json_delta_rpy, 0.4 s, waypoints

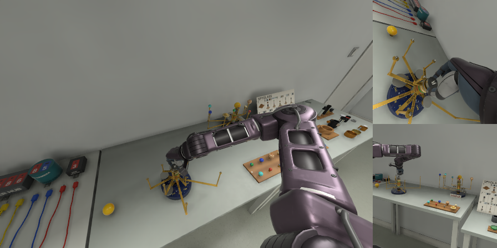R 431 -105 156, -1 0 -100, 82 57 -1, 12, tips 11 22 104, 13 56 105, 6 36 53, -8 33 49, -18 34 44. Base. Camera 131 -35 633, 72 -29 -63, -38 -93 0

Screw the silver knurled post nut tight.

{"arm": {"position": {"x": 0.0, "y": 0.4, "z": 0.8}, "rotation": {"roll": 0.0, "pitch": -0.5, "yaw": -34.5}, "grip": 0.00, "thumb": {"thumb_x": 4.4, "thumb_y": 15.5, "thumb_z": -4.7}, "index": {"index_x": 2.9, "index_y": -18.6, "index_z": -5.6}, "middle": {"middle_x": 0.0, "middle_y": 1.5, "middle_z": -0.6}, "ring": {"ring_x": 0.0, "ring_y": 1.0, "ring_z": -0.7}, "little": {"little_x": 0.0, "little_y": 0.8, "little_z": -1.7}}, "base": {"forward": 0.1, "left": -0.2, "turn_left": 0.0}}
